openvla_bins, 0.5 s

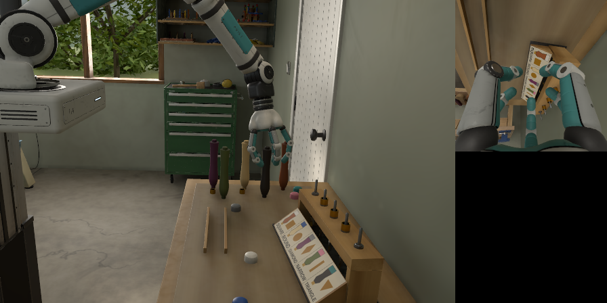R 127 26 1161, 14 99 6, 77 -7 -64, 58, tips 0 -37 146, 35 -12 147, 22 30 147, -21 30 146, -35 -12 146. Base. Camera 1418, 3 -96 -27

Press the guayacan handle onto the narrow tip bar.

67 95 222 135 107 139 93 128 128 128 128 128 128 128 128 128 128 128 128 128 128 128 128 128 128
